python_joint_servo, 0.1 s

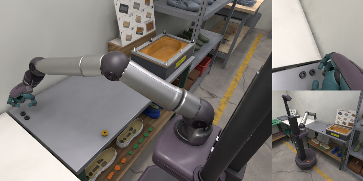R joints -27 63 -16 44 40 44 -43, 734 325 871, 0 0 -100, 71 70 0, 19, tips 17 23 106, 17 71 108, 6 43 74, -10 40 66, -22 40 59. Torso joints 601. Base. Camera -1 543 1509, 41 -65 -64, -81 -58 7
arm.servo_j([-0.471, 1.098, -0.278, 0.773, 0.695, 0.762, -0.749])
arm.gripper.move(0.019)
arm.move_thumb(0.017, 0.023, 0.106)
arm.move_index(0.017, 0.071, 0.108)
arm.move_middle(0.006, 0.043, 0.074)
arm.move_ring(-0.010, 0.040, 0.066)
arm.move_little(-0.022, 0.040, 0.059)
torso.move(0.601)
base.move(0.000, 0.000, 0.000)

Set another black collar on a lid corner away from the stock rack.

arm.servo_j([-0.469, 1.096, -0.275, 0.777, 0.697, 0.761, -0.752])
arm.gripper.move(0.020)
arm.move_middle(0.006, 0.044, 0.074)
arm.move_little(-0.021, 0.040, 0.058)
base.move(0.000, 0.012, 0.000)
